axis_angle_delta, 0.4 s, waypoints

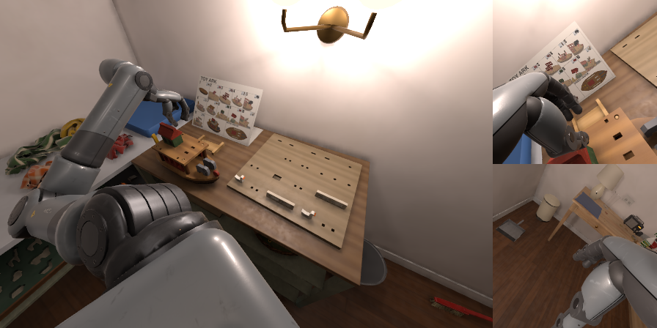R 421 -437 340, 0 0 -100, 36 -93 0, 96, tips 17 -13 122, 29 106 123, 6 107 125, -18 107 121. L 255 661 272, 6 1 -100, -94 -35 -6, 27, tips 17 -25 123, 25 -69 124, 6 -69 125, -13 -40 66. Base. Head 52 46. Camera 100 63 613, 43 55 -72, 78 -62 0

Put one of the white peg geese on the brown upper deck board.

right position: 0.0 0.0 0.0; thumb: 0.0 0.0 0.0
left position: 6.2 -11.0 -8.2; rotation: -0.09 0.86 -0.50 2.0; gripper: 2.7; thumb: 0.0 0.0 0.0; index: 0.0 0.0 0.0; middle: 0.0 0.0 0.0; ring: 0.0 0.0 -0.1
base: 0.0 0.0 0.0
